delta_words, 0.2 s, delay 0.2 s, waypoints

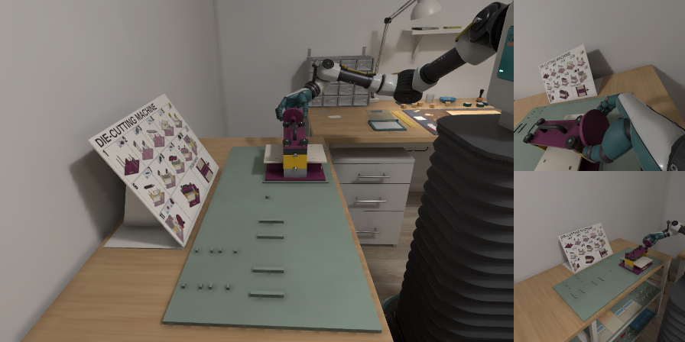R 117 308 1075, -11 50 -86, -99 5 16, 68, tips 17 5 125, 23 88 125, 6 88 125, -10 43 56, -22 42 50. Base. Camera 455, -2 44 90, 100 4 0

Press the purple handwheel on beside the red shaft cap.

R right 1 down 19 away 9 tipnear 17 ccw 3 tipleft 4 close 14t502538493i499480499m500481497r500500500l500500500 B500500500
